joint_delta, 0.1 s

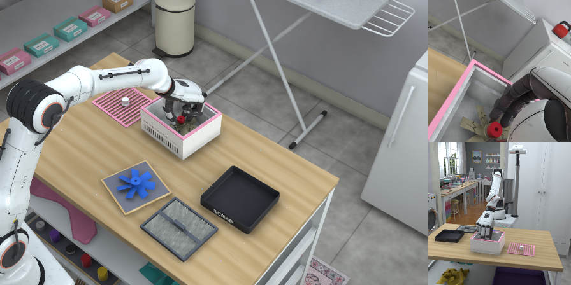R joints -12 27 90 -27 33 20, 758 140 70, -1 1 -100, 100 -5 -1, 29, tips 21 41 177, 34 92 178, 8 92 178, -14 57 94, -31 56 84. Torso joints 450. Base. Camera -117 -863 1318, 50 49 -71, 73 -68 6

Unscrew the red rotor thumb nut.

R470509485344573716501t500500500i500500500m500500500r500500500l500500499
